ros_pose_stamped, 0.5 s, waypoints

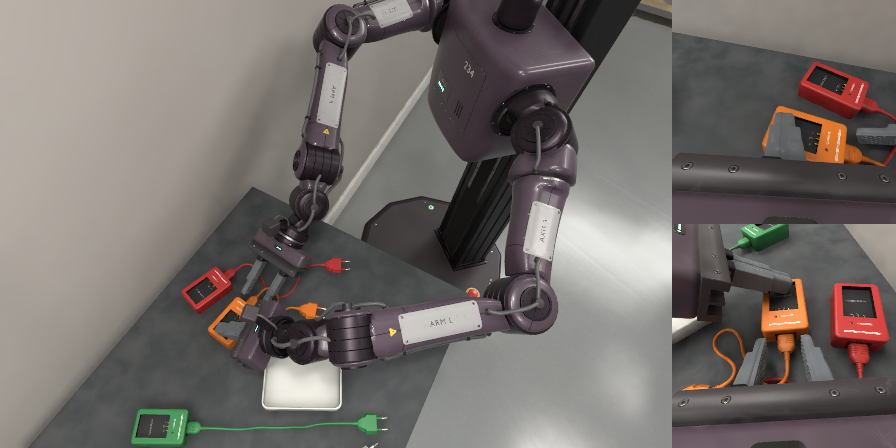R 624 274 28, 64 52 -57, 63 -77 0, 37. L 695 332 37, 68 -48 -55, -59 -81 -2, 0. Camera 617 667 854, -19 -52 -83, -96 27 5
right_pose: {position: {x: 0.6237, y: 0.2741, z: 0.0275}, orientation: {x: -0.835, y: -0.296, z: -0.436, w: 0.157}}
right_gripper: {position: 0.0365}
left_pose: {position: {x: 0.6954, y: 0.3323, z: 0.0366}, orientation: {x: 0.836, y: -0.275, z: 0.453, w: 0.140}}
left_gripper: {position: 0.0000}

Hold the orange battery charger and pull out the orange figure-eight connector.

right_pose: {position: {x: 0.6297, y: 0.2769, z: 0.0176}, orientation: {x: -0.834, y: -0.299, z: -0.436, w: 0.158}}
left_pose: {position: {x: 0.6953, y: 0.3346, z: 0.0170}, orientation: {x: 0.844, y: -0.274, z: 0.439, w: 0.138}}
